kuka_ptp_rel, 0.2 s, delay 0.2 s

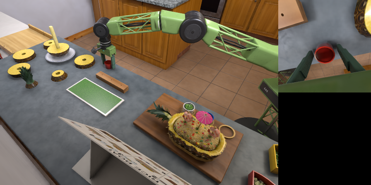R joints 14 67 33 0 80 -61, 1139 -278 16, 0 0 -100, 73 -68 0, 74. Torso joints 537. Base. Camera 1017 661 650, -5 -72 -69, -100 8 -1

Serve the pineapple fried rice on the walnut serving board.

GRIP(24.2)
